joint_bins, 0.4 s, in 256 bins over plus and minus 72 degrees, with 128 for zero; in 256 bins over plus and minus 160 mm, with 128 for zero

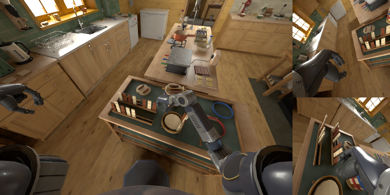R joints 49 31 -69 104 38 -76 -10, 470 -102 201, 0 1 -100, 76 65 1, 23, tips 15 27 125, 24 65 125, 6 66 126, -10 40 65, -21 39 59. L joints -85 -67 146 114 82 -112 2, 313 434 454, 0 0 -100, -100 0 0, 23, tips 15 -28 124, 24 -66 125, 6 -65 125, -10 -40 66, -21 -39 59. Torso joints 756. Base. Head 0 52. Camera 108 1 771, 62 0 -78, 0 -100 0

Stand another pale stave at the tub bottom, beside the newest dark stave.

68 135 140 115 77 112 216 62 128 128 128 128 128 128 128 128 128 128 128 128 128 128 128 128 128 128 128 128 128 128 60 128 128 128 128 128 128 128 128 128 128 128 128 128 128 128 128 128 128 128 128 128
